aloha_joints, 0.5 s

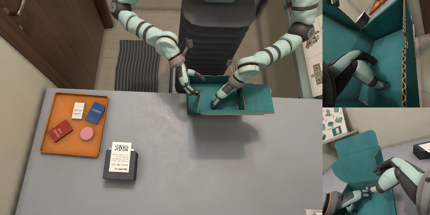R joints 15 41 -33 120 41 -48 105, 434 -84 1026, 14 86 -49, 97 -22 -10, 39, tips 12 13 105, 18 64 106, 3 65 105. L joints 28 23 -49 96 45 -68 33, 418 25 865, 1 1 -100, -73 68 0, 64, tips 13 -1 104, 17 -77 105, 3 -79 105. Torso joints 369. Base. Camera 797 -204 1779, -33 -3 -94, -6 100 -1
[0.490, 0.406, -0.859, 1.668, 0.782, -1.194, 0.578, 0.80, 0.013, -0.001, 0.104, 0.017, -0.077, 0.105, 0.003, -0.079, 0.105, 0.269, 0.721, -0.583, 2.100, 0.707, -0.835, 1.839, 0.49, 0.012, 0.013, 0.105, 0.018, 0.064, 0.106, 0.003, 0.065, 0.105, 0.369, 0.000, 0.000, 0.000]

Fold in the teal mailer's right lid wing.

[0.501, 0.396, -0.872, 1.625, 0.815, -1.215, 0.573, 0.61, 0.013, -0.001, 0.104, 0.017, -0.077, 0.105, 0.004, -0.067, 0.108, 0.616, 1.059, -0.961, 2.004, 1.211, -0.577, 1.167, 0.50, 0.012, 0.013, 0.105, 0.018, 0.066, 0.105, 0.003, 0.066, 0.105, 0.368, 0.000, 0.000, 0.000]
